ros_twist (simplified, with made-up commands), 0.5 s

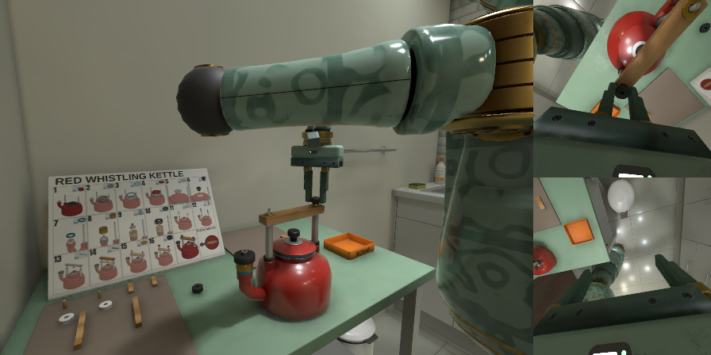R 381 -297 410, 3 1 -100, -1 -100 -1, 110. L 363 171 223, 0 0 -100, 89 45 0, 23. Base. Camera -42 570 345, 83 -54 -13, -54 -84 0

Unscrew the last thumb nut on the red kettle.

right_twist: {linear: {x: 0.000, y: 0.000, z: 0.000}, angular: {x: 0.00, y: 0.00, z: 0.00}}
right_gripper: {position: 0.110}
left_twist: {linear: {x: -0.001, y: 0.000, z: 0.000}, angular: {x: -0.01, y: 0.01, z: -1.42}}
left_gripper: {position: 0.038}
cmd_vel: {linear: {x: 0.000, y: 0.000}, angular: {z: 0.000}}
